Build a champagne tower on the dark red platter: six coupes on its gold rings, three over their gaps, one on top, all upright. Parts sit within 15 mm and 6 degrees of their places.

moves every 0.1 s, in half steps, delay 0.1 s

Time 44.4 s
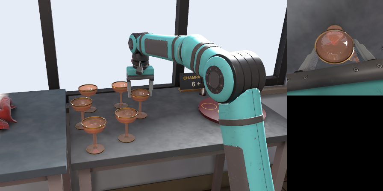C523 R499625542500600500402500480082

R609450465
R624454452
R631458441
R632464433
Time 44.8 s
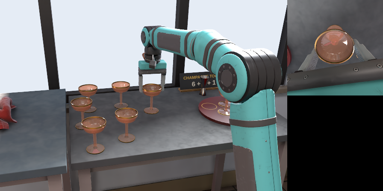C523 R512618538499600500402499480082

R631468427
R632472423500500498500
R630474423
R632476423
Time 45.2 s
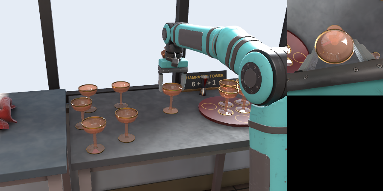C523 R533613528499600500402499480082

R633476427
R636476434
R640476443
R643480458
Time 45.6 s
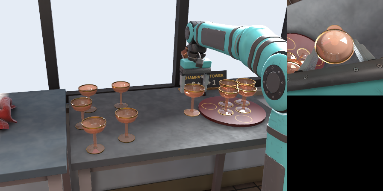C523 R556610516500600500402500480082

R646482473
R648486495
R648490516
R643494541
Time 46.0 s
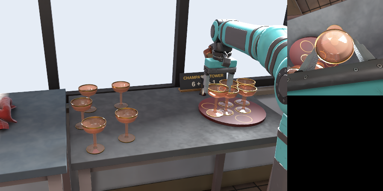C523 R576608512499600500402499480082

R637500561
R627508579
R615516587
R595526583
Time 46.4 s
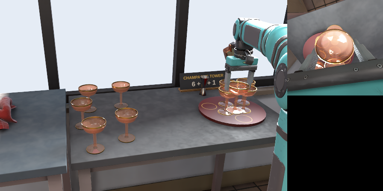C523 R597608520499600500402499480082

R573534572
R547534549
R529530528
hold
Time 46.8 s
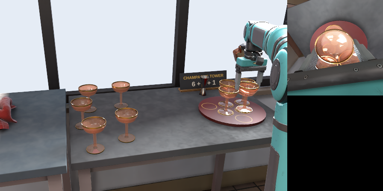C523 R610612532500600500402500480082

R505508503
R500502500
hold
hold
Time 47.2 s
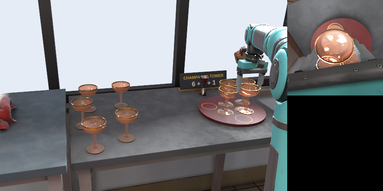C523 R612615534500600500402500480082

hold
R500512498
R500528498
R500540498
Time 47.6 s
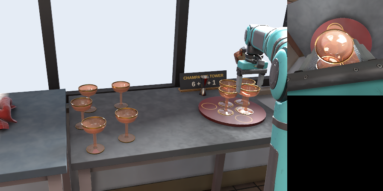C523 R612617534500600500402500480082

R498542498
R498536498
R498528498
R500516498
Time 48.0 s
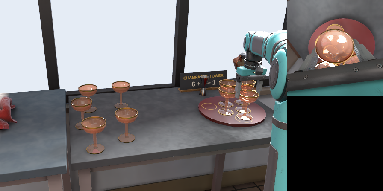C523 R611623534500600500402500480082

R500508498
hold
R498500498500500500528
hold
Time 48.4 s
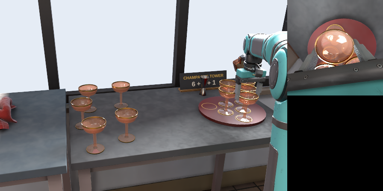C523 R611625534500600500402500480090

hold
hold
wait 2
R501484496
R500470498
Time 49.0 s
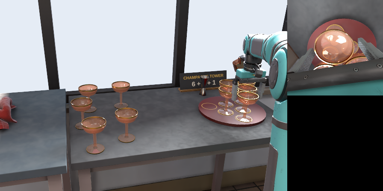C523 R611625534500600500402500480110

R496450497
R487436501
R464436507500498500500
R436444513500496500500
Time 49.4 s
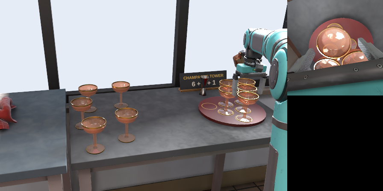C523 R610617534500600500402500480110

R406458521500494500500
R382470528500494500500
R366478532500492500500
R358486535500490500500
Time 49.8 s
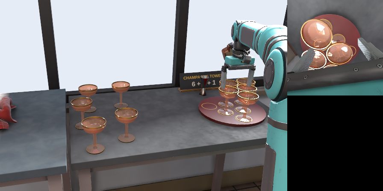C523 R594612539500600500403500477110

R356488535502490500500
R355492535501490502500
R354496535501488502500
R355498535499488502500
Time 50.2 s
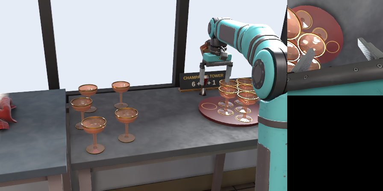C523 R572611544500600500404500471110

R354500535500488500500
R354500535500488500500
R353500534502488501500
R354502535501488503500
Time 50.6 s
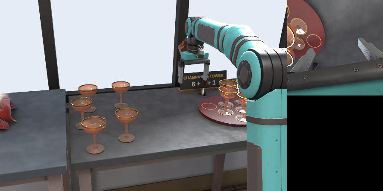C523 R552611550501600500406501466110

R354502535501488503500
R355504535499488502500
R355506536500488500500
R354506535500488500500
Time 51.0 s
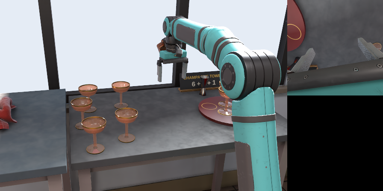C523 R530612556500600500408500460110

R355508535500488500500
R356508533501488503500
R356510534499490502500
R357512534501490503500
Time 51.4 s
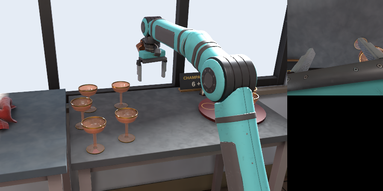C523 R505613562500600500412500453110

R358516533500490500500
R362520532500492500500
R379522528500492500500
R398524524
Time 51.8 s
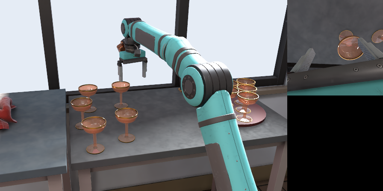C523 R486616567501600500414500449110

R428524515
R455522508
R477514503
hold
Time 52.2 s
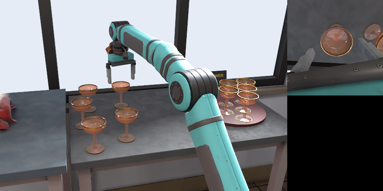C523 R475620570500600500415500448110

hold
hold
hold
R499510497
R499522497
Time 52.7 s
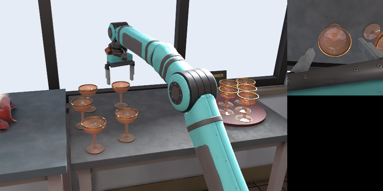C523 R474621570500600500415500448110

R499534497
R501536498
R501528498
R501518498
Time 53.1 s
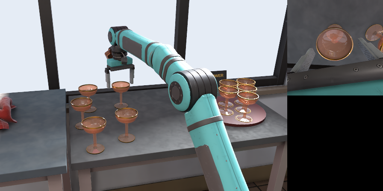C523 R474627570500600500415500448110

R499508497
R499504497502500501470
hold
hold
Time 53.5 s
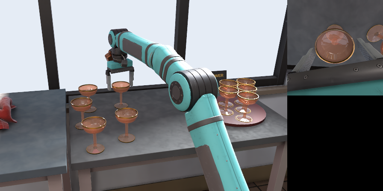C523 R474628570500600500415500448084

R501500498
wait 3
R499500497
hold
hold
R499488497
R505476496500498500500
R524462496500496500500
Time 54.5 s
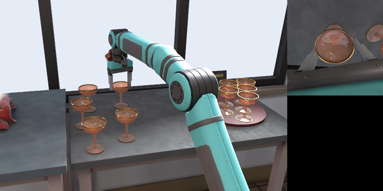C523 R474628570500600500415500448084

R548452494500494500500
R581450494500490500500
R609454493500486500500
R631462492500482500500
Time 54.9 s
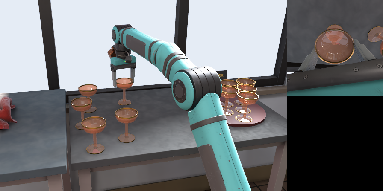C523 R481622570500600500417500445084

R641468492500478500500
R646474491500476500500
R647478491501474498500
R647480491501472498500
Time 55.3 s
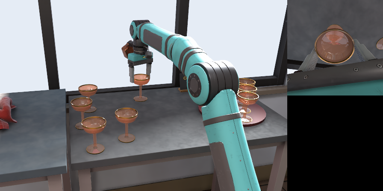C523 R503617569499600500424499435084

R648484491501472498500
R648486491500472500500
R649486492500472500500
R648486490500470500500
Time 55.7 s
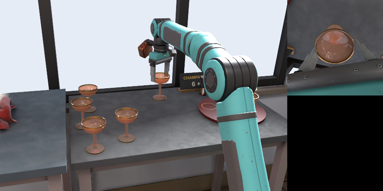C523 R523615568500600500433500426084

R648488490500470497500
R649488490500472497500
R648492490499474498500
R647492490500476500500
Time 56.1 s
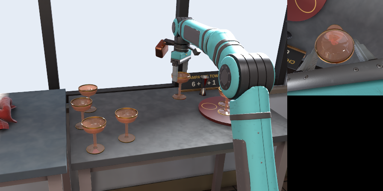C523 R546614567500600500445500416084

R641494490500478500500
R626498491500482500500
R607502493499486498500
R578506495501490497500
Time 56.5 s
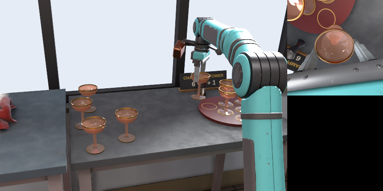C523 R570614566499600500457500410084

R553508495
hold
R514500496500498500500
hold
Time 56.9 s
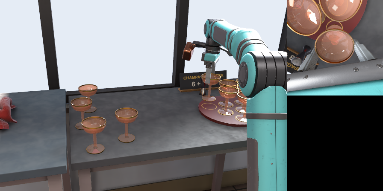C523 R578615566500600500460500408084

R501496497
hold
hold
R498512496
R498526496
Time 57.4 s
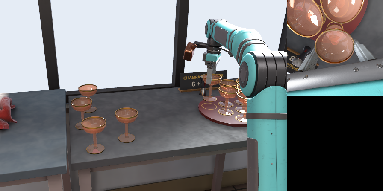C523 R579615566500600500461500408084

R498540496
R499540498
R500536496
R501526497
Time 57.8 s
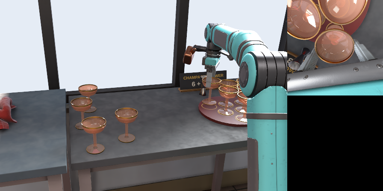C523 R578621566500600500461500408084

R500516496
R499508498
R499502498
R499500498500500500526
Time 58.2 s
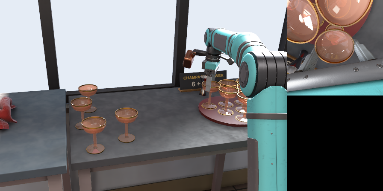C523 R579625565500600500461500408084

hold
hold
hold
hold
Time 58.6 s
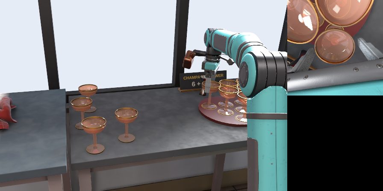C523 R579625566500600500461500408110

hold
R499482498
R498466496
R492444491
R479430481502502499500
R454426463502506499500
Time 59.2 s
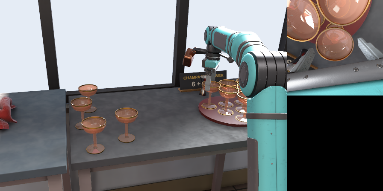C523 R578621565500600500461500408110

R427432442500510500500
R404448424500514500500
R388462413500516500500
R380474407500518500500
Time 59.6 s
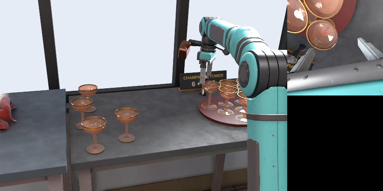C523 R567611557500600500456500410110

R375484404500520500500
R374494404501520502500
R374498404501522502500
R375502403501522502500
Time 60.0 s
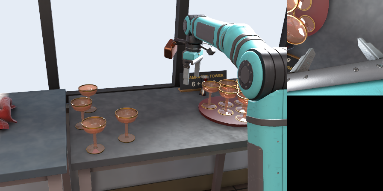C523 R548609543501600500447501415110

R375506403498524501500
R374508403498524501500
R373510403498524501500
R374510403501524502500
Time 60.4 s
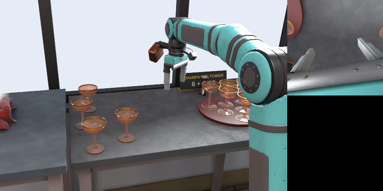C523 R531610530500600500438500422110

R375512402501522502500
R375512403501522501500
R376516403499520501500
R377520405499520501500
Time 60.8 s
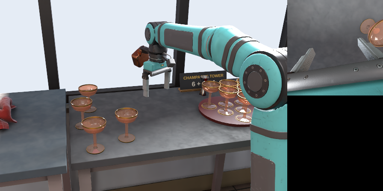C523 R512612516500600501429501430110

R382524407499518501500
R394528418499514502500
R410532430499510502500
R436532452499508502500
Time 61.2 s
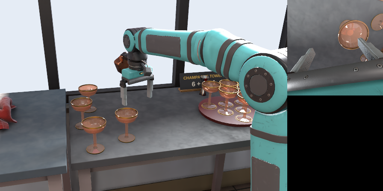C523 R493616502500600500422501438110

R461528469
R481518483
hold
hold
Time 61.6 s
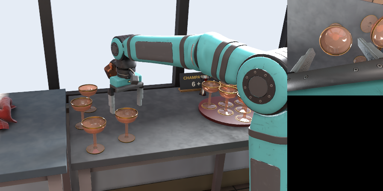C523 R485621495500600500420500440110

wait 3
R503498500
hold
hold
R503512500
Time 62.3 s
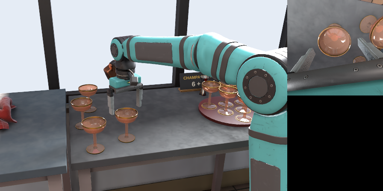C523 R485621495500600500420500440110

R503524500
R503534500
R501536498
R501528498
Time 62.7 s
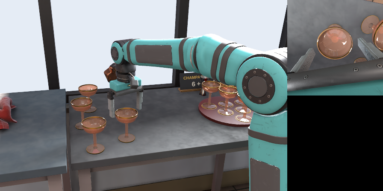C523 R485625495500600500420500440110

R501518498
R501510498
R501506498501500498470
hold
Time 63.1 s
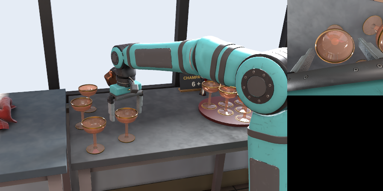C523 R485628495500600500420500440110

R501502498
hold
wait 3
R501488498
R503474500
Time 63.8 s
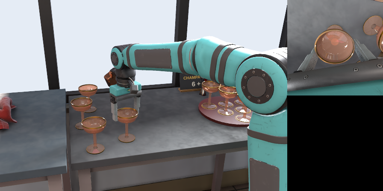C523 R485628495500600500420500440085

R517454508
R537438518
R565430533500502503500
R588430549
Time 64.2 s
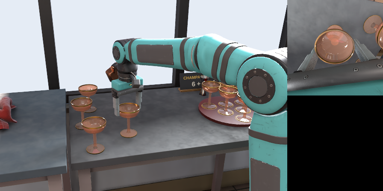C523 R488622497500600500420500440085

R607434560500504500500
R619440565
R624446568501504498500
R627448570501504498500
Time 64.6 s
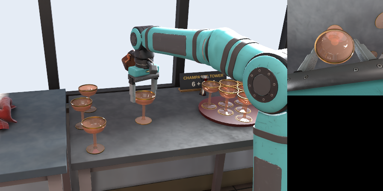C523 R506612507500600500419500442085

R629452570501506498500
R630454569
R629456570500506500500
R629458571500506500500
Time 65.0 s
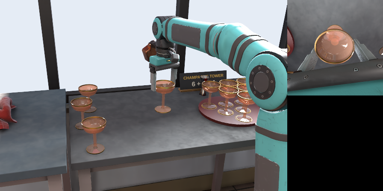C523 R525605518500600500417500444085

R629460570500506500500
R629460570501506498500
R629460569501506498500
R629462570501506498500
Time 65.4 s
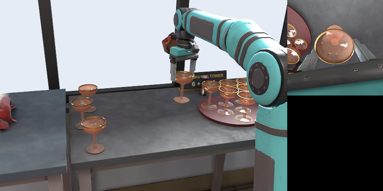C523 R545599530499600500415500447085

R629462569501506498500
R629462569501506498500
R628464570501506498500
R629464569
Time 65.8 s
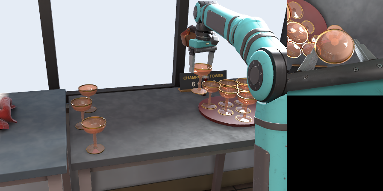C523 R563594540500600500414500449085

R628466570500506500500
R629466569
R630468571500506500500
R630470571
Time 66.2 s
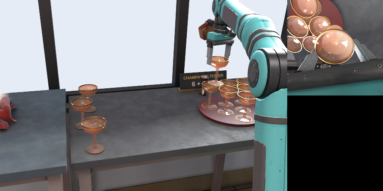C523 R582589551499600500412499452085

R628474570501504498500
R625478567501504498500
R613486560501504498500
R596494550
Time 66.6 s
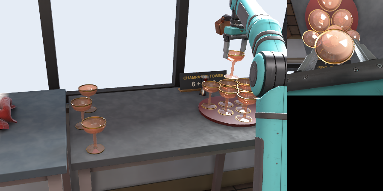C523 R602586562499600500411500454085

R569502536
R545508521
R522506509
R510504503
